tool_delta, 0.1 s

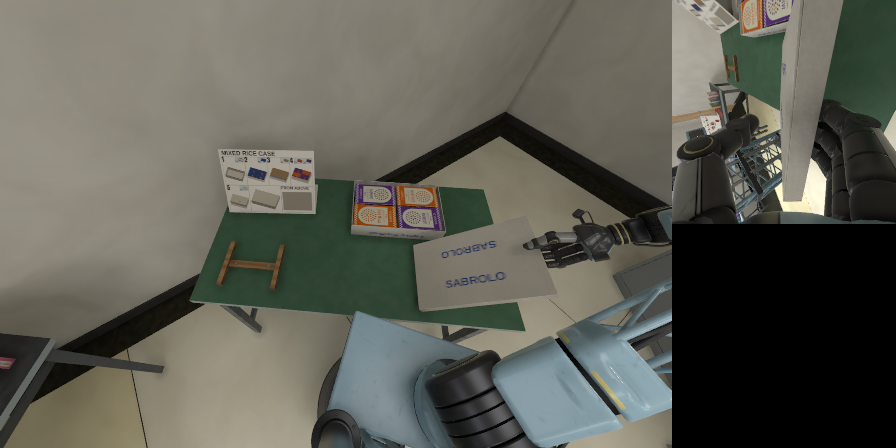R 638 734 378, -74 67 6, 66 75 -6, 56, tips 0 -46 175, 30 33 180, 0 33 181, -30 34 180. Base. Camera 1019, 0 83 55, 100 0 0

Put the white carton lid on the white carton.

R500500500500500500492t500500500i500491499m500490499r500491499 B500500500
